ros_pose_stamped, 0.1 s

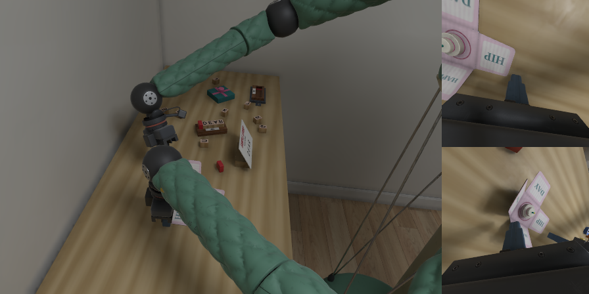R 793 -95 63, -36 32 -87, -66 57 49, 0. L 764 87 32, 3 -5 -100, -7 100 -5, 0. Base. Camera 606 608 717, 5 -78 -63, -99 -10 5
right_pose: {position: {x: 0.7928, y: -0.0946, z: 0.0625}, orientation: {x: 0.400, y: -0.881, z: -0.229, w: 0.102}}
right_gripper: {position: 0.0000}
left_pose: {position: {x: 0.7642, y: 0.0872, z: 0.0323}, orientation: {x: -0.036, y: 0.999, z: -0.026, w: 0.012}}
left_gripper: {position: 0.0000}
base: {forward: 0.0000, left: 0.0000, turn_left: 0.000}

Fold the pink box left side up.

right_pose: {position: {x: 0.7899, y: -0.0911, z: 0.0546}, orientation: {x: 0.376, y: -0.890, z: -0.237, w: 0.100}}
left_pose: {position: {x: 0.7652, y: 0.0882, z: 0.0227}, orientation: {x: -0.006, y: 1.000, z: -0.002, w: 0.000}}
left_gripper: {position: 0.0003}
